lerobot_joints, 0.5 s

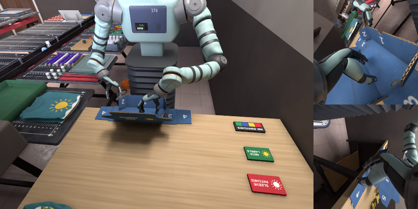R joints -9 28 -14 129 67 -75 -68, 345 -170 20, 67 -1 -74, -12 99 -11, 31, tips 13 17 105, 18 61 105, 3 61 106. L joints 42 31 -41 94 90 -81 -21, 455 49 44, 14 0 -99, 0 100 0, 49, tips 13 -8 105, 18 -70 105, 3 -70 105. Torso joints 310. Base. Camera 1010 164 562, -76 -11 -64, -12 99 -3
{"right_j1.pos": -9.2, "right_j2.pos": 27.8, "right_j3.pos": -13.6, "right_j4.pos": 129.3, "right_j5.pos": 67.1, "right_j6.pos": -75.1, "right_j7.pos": -68.1, "right_grip.pos": 39, "right_thumb_x.pos": 12.8, "right_thumb_y.pos": 17.2, "right_thumb_z.pos": 104.6, "right_index_x.pos": 17.8, "right_index_y.pos": 61.3, "right_index_z.pos": 105.4, "right_middle_x.pos": 3.3, "right_middle_y.pos": 61.2, "right_middle_z.pos": 105.5, "left_j1.pos": 41.5, "left_j2.pos": 30.7, "left_j3.pos": -41.0, "left_j4.pos": 94.5, "left_j5.pos": 90.3, "left_j6.pos": -80.8, "left_j7.pos": -21.4, "left_grip.pos": 61, "left_thumb_x.pos": 12.7, "left_thumb_y.pos": -8.4, "left_thumb_z.pos": 104.5, "left_index_x.pos": 17.7, "left_index_y.pos": -70.2, "left_index_z.pos": 105.3, "left_middle_x.pos": 3.4, "left_middle_y.pos": -70.4, "left_middle_z.pos": 105.1, "t1.pos": 310.1, "forward.pos": 0.0, "left.pos": 0.0, "turn_left.pos": 0.0}

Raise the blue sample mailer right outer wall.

{"right_j1.pos": -6.4, "right_j2.pos": 26.4, "right_j3.pos": -14.8, "right_j4.pos": 119.6, "right_j5.pos": 68.5, "right_j6.pos": -70.4, "right_j7.pos": -77.5, "right_grip.pos": 39, "right_thumb_x.pos": 12.8, "right_thumb_y.pos": 17.3, "right_thumb_z.pos": 104.6, "right_index_x.pos": 17.8, "right_index_y.pos": 61.2, "right_index_z.pos": 105.4, "right_middle_x.pos": 3.2, "right_middle_y.pos": 61.3, "right_middle_z.pos": 105.5, "left_j1.pos": 37.9, "left_j2.pos": 29.6, "left_j3.pos": -41.2, "left_j4.pos": 92.2, "left_j5.pos": 86.5, "left_j6.pos": -76.7, "left_j7.pos": -25.5, "left_grip.pos": 61, "left_thumb_x.pos": 12.9, "left_thumb_y.pos": -8.5, "left_thumb_z.pos": 104.6, "left_index_x.pos": 17.7, "left_index_y.pos": -70.5, "left_index_z.pos": 105.1, "left_middle_x.pos": 3.4, "left_middle_y.pos": -70.8, "left_middle_z.pos": 105.0, "t1.pos": 309.9, "forward.pos": 0.1, "left.pos": 0.0, "turn_left.pos": 0.0}
